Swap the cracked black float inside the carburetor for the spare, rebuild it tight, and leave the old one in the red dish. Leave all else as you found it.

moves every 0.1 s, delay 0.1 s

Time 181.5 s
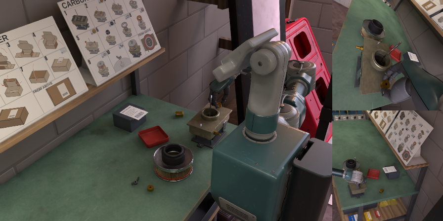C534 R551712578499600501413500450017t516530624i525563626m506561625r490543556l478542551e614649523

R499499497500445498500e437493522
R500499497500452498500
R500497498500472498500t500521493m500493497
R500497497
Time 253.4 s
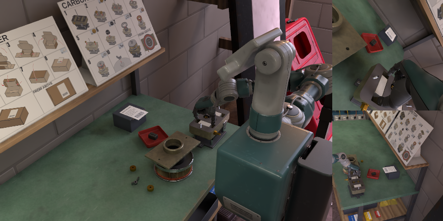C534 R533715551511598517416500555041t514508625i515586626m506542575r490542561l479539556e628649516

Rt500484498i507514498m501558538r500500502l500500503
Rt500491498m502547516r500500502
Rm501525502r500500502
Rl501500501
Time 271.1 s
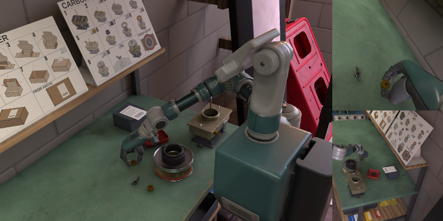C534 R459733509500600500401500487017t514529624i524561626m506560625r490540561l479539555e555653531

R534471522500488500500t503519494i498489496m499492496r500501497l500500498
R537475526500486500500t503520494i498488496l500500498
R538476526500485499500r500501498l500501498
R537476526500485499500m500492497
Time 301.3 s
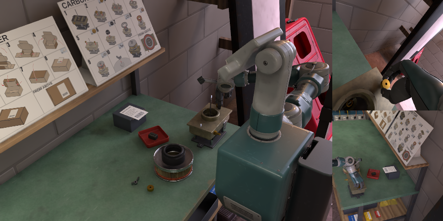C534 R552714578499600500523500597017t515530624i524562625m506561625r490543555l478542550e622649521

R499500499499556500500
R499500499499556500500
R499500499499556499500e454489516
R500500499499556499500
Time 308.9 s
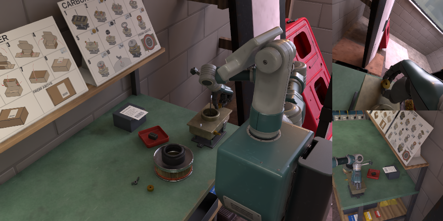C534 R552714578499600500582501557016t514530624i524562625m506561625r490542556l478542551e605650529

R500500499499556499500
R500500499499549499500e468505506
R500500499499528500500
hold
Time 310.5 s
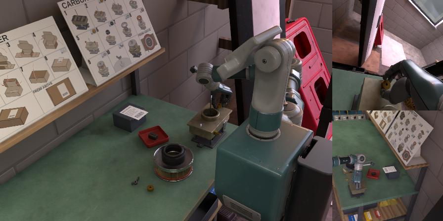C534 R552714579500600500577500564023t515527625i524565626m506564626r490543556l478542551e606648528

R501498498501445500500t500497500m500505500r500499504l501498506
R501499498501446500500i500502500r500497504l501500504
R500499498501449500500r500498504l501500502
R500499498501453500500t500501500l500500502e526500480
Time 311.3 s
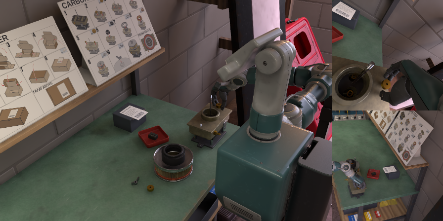C534 R551714578501600500443501582033t515523625i524571626m506571626r490539564l478540557e633647513

R500500500500467500500r500501501
R500499499501467500500
R500499498501465500500l501499501
R500499498500461500500
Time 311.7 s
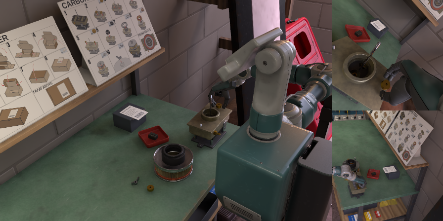C534 R551714578500600500411500545033t515523625i524571626m506571626r490540566l478540559e631647514

R499499498500458500500
R499498499501453500500
R499499499501448499500
R499499498500445499500e446498529
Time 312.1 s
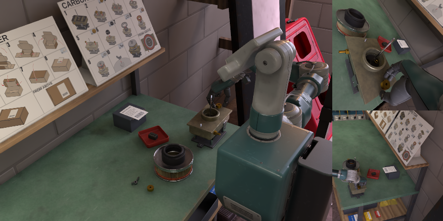C534 R551714578500600501401500484033t515523625i524571626m506571626r490540566l479539560e622649521

R500499497500444499500
R500497498501444499500e439498521
R502501497500444498500
R501498498500457498500
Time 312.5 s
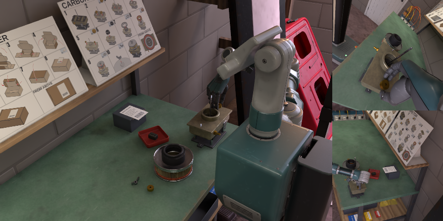C534 R551713578499600501445500416033t515523625i524571626m506570625r490540566l479539560e599648531

R501500496500479498500
Rm500503500
R502500497
hold
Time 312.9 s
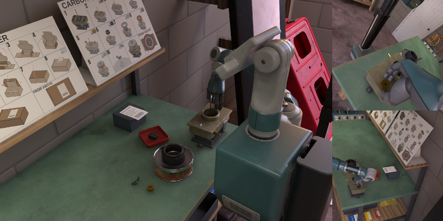C534 R551713578499600500482500402032t515523625i524571626m506569625r490540566l479539560e588649533

Rt500506500i500494500m500496501
hold
Rt500506500i500493500m500495500
R501499498500501500500t500501500i500493500m500494500
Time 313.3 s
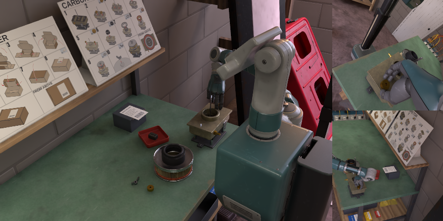C534 R551713578500600500482500402025t515527625i524567626m506568626r490540566l479539560e588649533

Ri500493500m500494500
Ri500498499m500494499
R501499498501501500500t500506499i499496499m500498499
R501500498501502500500t501514496i498493497m500496497r500500498l500500498
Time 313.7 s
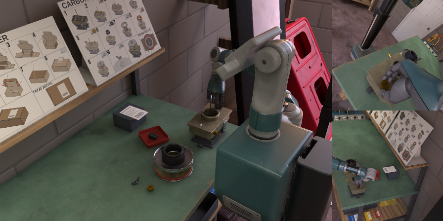C534 R551713578500600500481500402021t515526625i524562626m506562626r490540566l479539560e588649533

R500499498500507500500t502517495i498491497m499494497r500500497
R500499498500516500500l501500497
R500499498500529501500i499491497m500493497r500500497e523497496
R500499498500543501500r500500497l501501497
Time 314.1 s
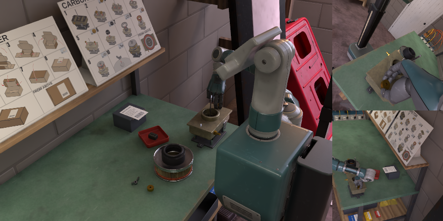C534 R552713578500600500469500405018t515529624i524562626m506562625r490540564l479539558e591649533

R500499498500552501500t502515496i498490497
R500499498500555501500t503517495m499492497r500500497l500500498
R500499498500555501500t503519494i497489497m499491497l500500498
R500499498500554501500t504520493m499491496r499500497l500500498
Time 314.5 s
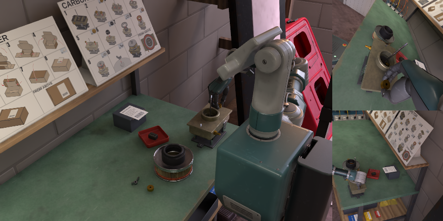C534 R551714578501600500414501449017t514529624i524561626m506562625r491540560l479540555e612648526

R501499498500551501500i498489496l500501498
R501499498501544501500t504520494m500491496r500501498
R500499498501539501500l500501499
R500499498500537501500
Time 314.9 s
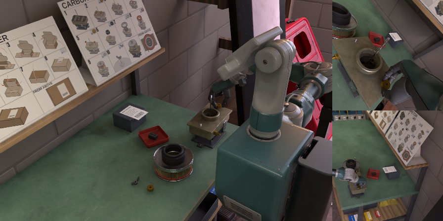C534 R551714578501600500402501521017t514530624i524561626m506562625r490540558l479540552e628647516

R500499498500535501500t505520494r499501499l500501499
R500499498501534500500
R500500498500534500500
R500500498500535500500m500490496r500502499
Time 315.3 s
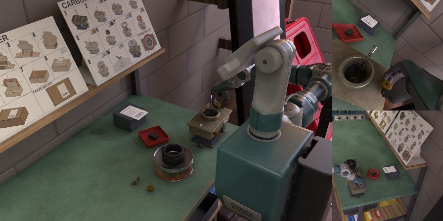C534 R551714578500600500427500568017t514530624i524561626m506562625r490542556l478541551e633647512

R500500498500537500500
R500499498500541500500
R499499498500547500500
R499500498500553500500
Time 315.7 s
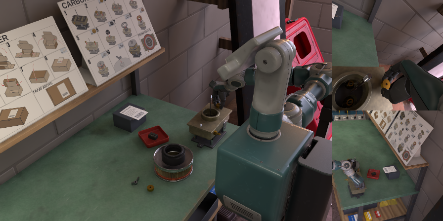C534 R552714578499600499474500597017t514530624i524561626m506562625r490543556l478542551e630647515

R499500499500556499500
R499499499499556499500
R499499499499556500500
R499500499499556500500e453494521
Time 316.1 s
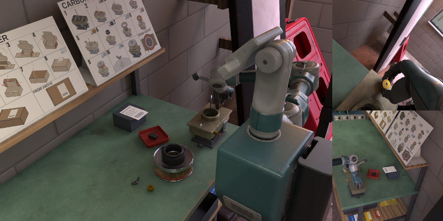C534 R552714578499600500552501585017t514530624i524561626m506562625r490543556l478542551e615650525

R500500498499556499500
R500499498499556499500
R500499498499556500500t506520494i497488496e461505510
R500499498499549500500
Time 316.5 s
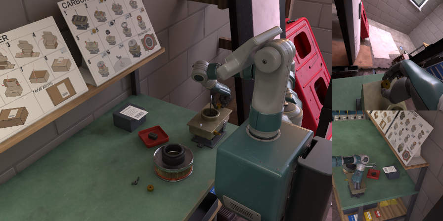C534 R552714578499600501598501519017t514530624i524561625m506562625r490543556l478542551e596649531

R500499498499528500500
R500499497499509500500
hold
Rt508520493
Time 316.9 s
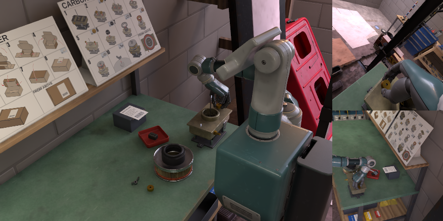C534 R552714579499600500596501473017t513530624i524560625m506562625r490543556l478542551e589650533

R500499497500497499500t505513497i498493498m499494498
R499499498500487499500t501503499i500498499m500498499
R500499498500474500500t499499500i500501500m500501500
R500499498501460500500t499498500i500501500m501501500
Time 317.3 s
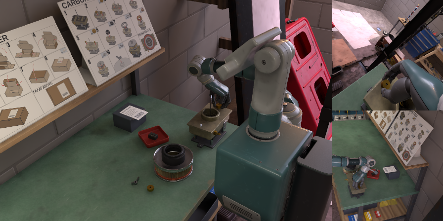C534 R552714578500600500598500481018t514529624i524561626m506562625r490543556l478542551e590650533

R500499499501451500500t499498500i499501500m500502500
R500499499501447499500t499498500i500502500m500502500e534494491
R499499499501447499500t500494500i500508499m500507500r500499502l500499501
R499498498501447499500t501496500i500508499r500496503l501497503
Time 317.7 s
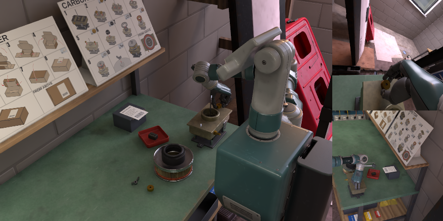C534 R552714578500600500588500548023t513527624i524564626m506565625r490543556l478542551e602648530

R500499498501447500500i499505500r500499505l501498505
R501499498501446500500r500499503
R501499499501447500500t501500500r500501505
R501499499501448500500l500500502
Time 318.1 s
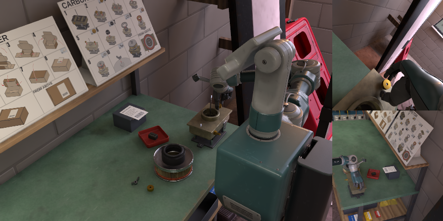C534 R551714578500600500526500596033t514523624i524571626m507571625r490541560l479539555e620648522

R501499499501450500500r500501503
R501499499500456500500r500500502l500500502
R501498499500462501500
R500498500501468501500l500500502
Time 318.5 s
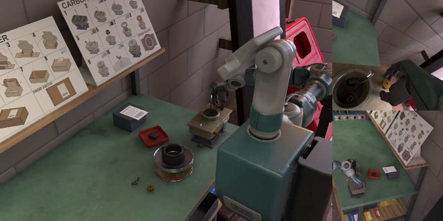C534 R551714578501600500454501589033t515523624i523571626m507571625r490541564l478539558e632647514

R500499500501482501500r500499501
R501499500
hold
R500499499500500500500
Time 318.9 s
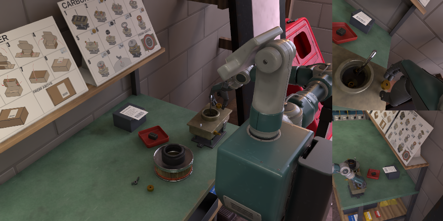C534 R551714578500600501430500572033t515523624i523571626m507571625r490540566l478539560e633647512

hold
R500499498
Rt500504500i500496500m500496500
Rt500505500i500494500m500495500
R500499498500501500500t500505500i500494500m500495500
